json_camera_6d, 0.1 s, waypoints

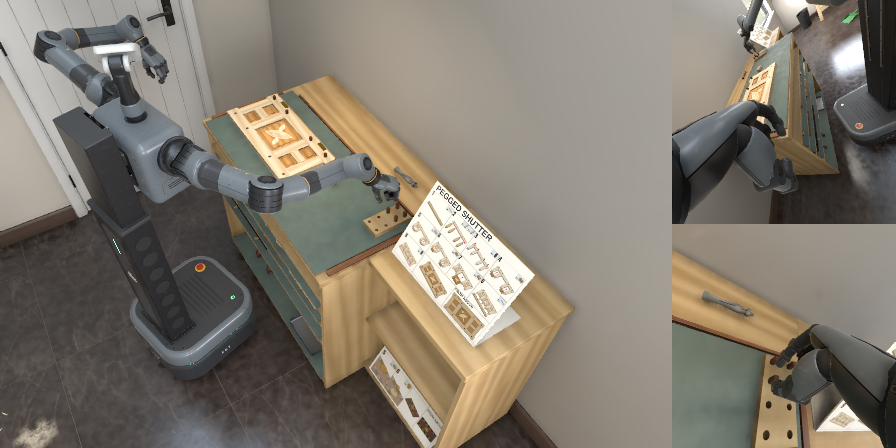R 172 -88 1872, 1 65 76, 98 -16 12, 10, tips 17 28 124, 25 65 125, 6 44 75, -13 40 67. L -721 -583 2192, 1 65 76, -83 -42 36, 20, tips 17 -21 107, 26 -72 109, 6 -44 75, -13 -40 67. Base. Camera 2294, 0 -65 -76
{"right": {"position": [0.172, -0.088, 1.872], "rotation": [-0.198, -0.746, 0.636, 0.980, -0.156, 0.122], "gripper": 0.010, "thumb": [0.017, 0.028, 0.124], "index": [0.025, 0.065, 0.125], "middle": [0.006, 0.044, 0.075], "ring": [-0.013, 0.040, 0.067]}, "left": {"position": [-0.721, -0.583, 2.192], "rotation": [-0.554, 0.635, -0.538, -0.832, -0.419, 0.363], "gripper": 0.020, "thumb": [0.017, -0.021, 0.107], "index": [0.026, -0.072, 0.109], "middle": [0.006, -0.044, 0.075], "ring": [-0.013, -0.040, 0.067]}, "base": [0.000, 0.000, 0.000]}

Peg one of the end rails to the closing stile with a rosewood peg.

{"right": {"position": [0.187, -0.079, 1.864], "rotation": [-0.189, -0.742, 0.643, 0.982, -0.151, 0.115], "gripper": 0.010, "thumb": [0.017, 0.028, 0.123], "index": [0.025, 0.065, 0.124], "middle": [0.006, 0.044, 0.075], "ring": [-0.013, 0.040, 0.067]}, "left": {"position": [-0.722, -0.583, 2.192], "rotation": [-0.560, 0.634, -0.534, -0.829, -0.420, 0.370], "gripper": 0.021, "thumb": [0.017, -0.021, 0.107], "index": [0.026, -0.071, 0.109], "middle": [0.006, -0.043, 0.074], "ring": [-0.013, -0.040, 0.066]}, "base": [0.000, 0.000, 0.000]}
